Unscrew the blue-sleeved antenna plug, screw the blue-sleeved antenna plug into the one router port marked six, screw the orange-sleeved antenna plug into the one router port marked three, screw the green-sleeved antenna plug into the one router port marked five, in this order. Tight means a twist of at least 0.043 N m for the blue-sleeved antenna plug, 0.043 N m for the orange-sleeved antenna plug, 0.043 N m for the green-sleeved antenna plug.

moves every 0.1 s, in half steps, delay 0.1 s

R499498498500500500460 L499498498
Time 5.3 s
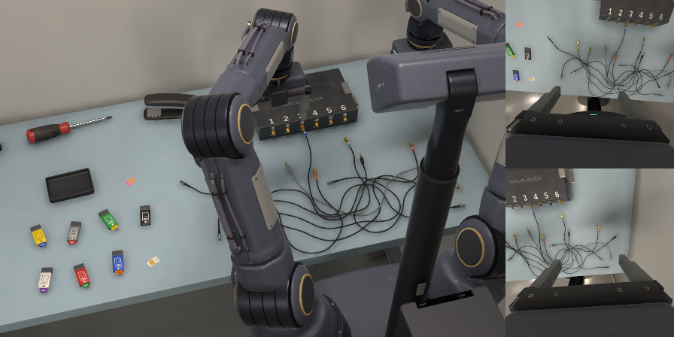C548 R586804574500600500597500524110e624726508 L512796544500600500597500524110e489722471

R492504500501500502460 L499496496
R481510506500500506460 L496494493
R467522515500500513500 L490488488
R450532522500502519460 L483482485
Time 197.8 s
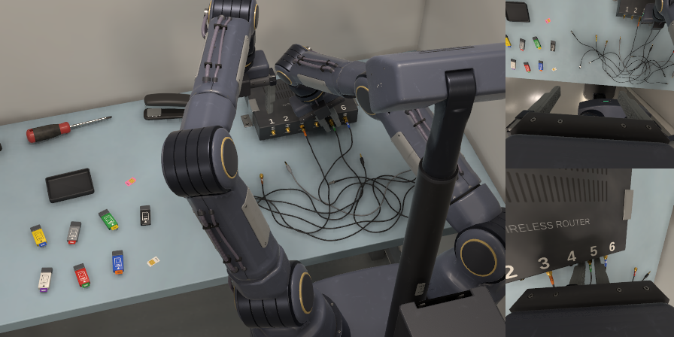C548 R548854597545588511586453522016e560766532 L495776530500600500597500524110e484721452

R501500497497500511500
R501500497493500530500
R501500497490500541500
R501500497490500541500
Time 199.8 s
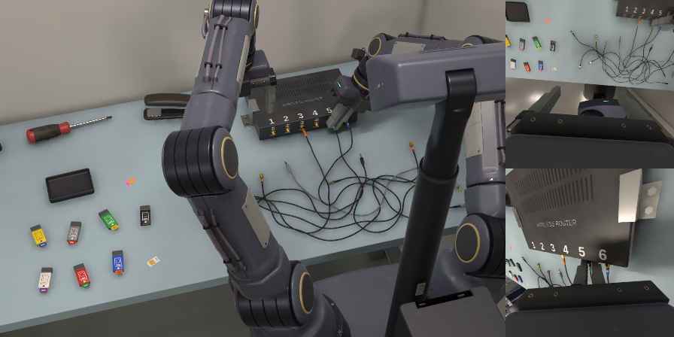C548 R547854597452587488584550521007e609761547 L495776530500600500597500524110e484721452

R501500497503500484500
R501500497508500472500
R499498498510500465500
R502498499511500461500
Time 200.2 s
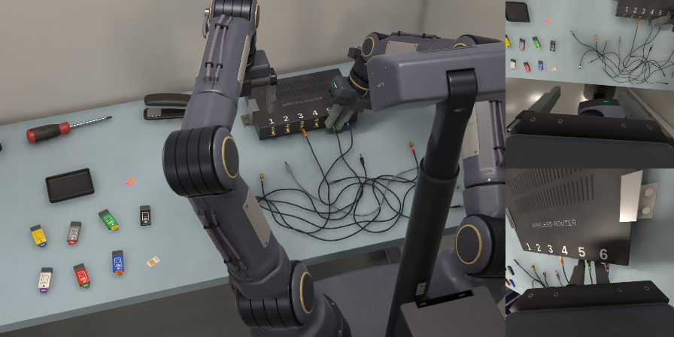C548 R547854597464593491590537523016e601757544 L495776530500600500597500524110e484721452

R502498499510500459500
R501500497510500459500
R503500497511500461500
R504500499511500461500
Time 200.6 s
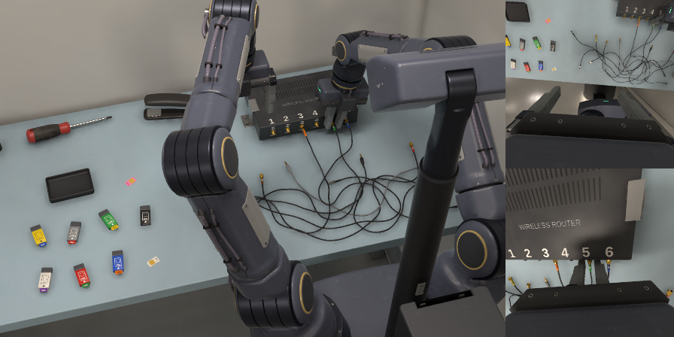C548 R548854597492600498597509524016e586755540 L495776530500600500597500524110e484721452

R502498499511500461500
R501498497510500459500
R501498497510500459500
R504498499511500461500
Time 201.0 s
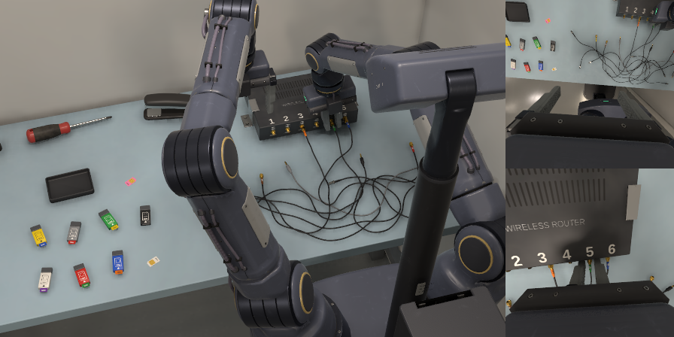C548 R548854597520598505595479524016e571759536 L495776530500600500597500524110e484721452

R504498499511500461500
R504498499509500463484
R501500497506500473500
hold
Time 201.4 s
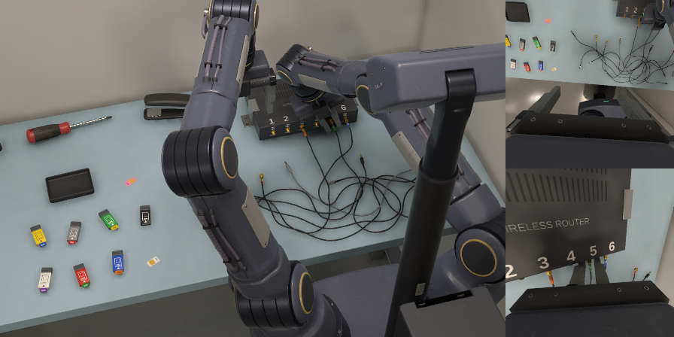C548 R548854597545589511586454522015e560766532 L495776530500600500597500524110e484721452

R502498499497500511500
R501500497493500532500
R499500498489500539500
R499500498490500541500
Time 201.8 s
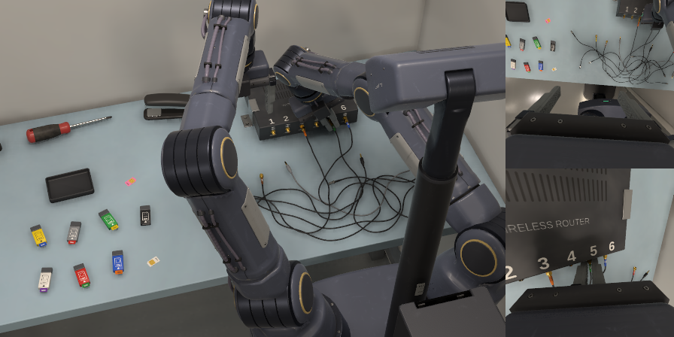C548 R548854597535593509590464523007e567761534 L495776529500600500597500524110e484720452

R499500498490500541500
R500498500491500538500
R500498500489500539500
R499498498489500539500
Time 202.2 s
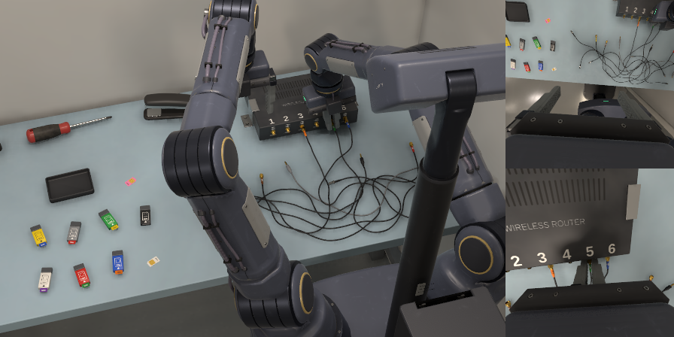C548 R548854597507600502597493524007e581756539 L495776530500600500597500524110e484721452

R499498498491500538500
R500498500491500538500
R500498500490500541500
R500498500490500541500
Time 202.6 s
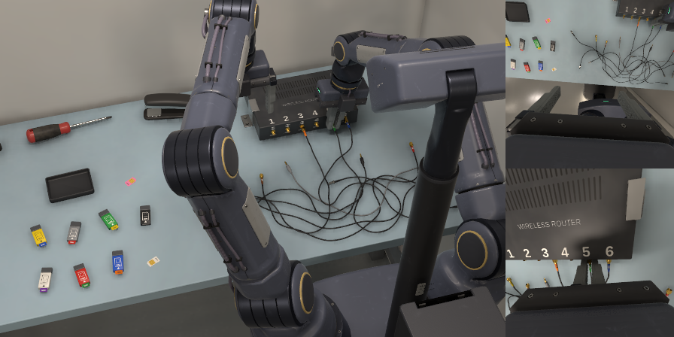C548 R547854597478597494594523524007e597757543 L495776530500600500597500524110e484721452

R500498500491500538500
R500498500492500536500
R502498499495500523500
R502498499
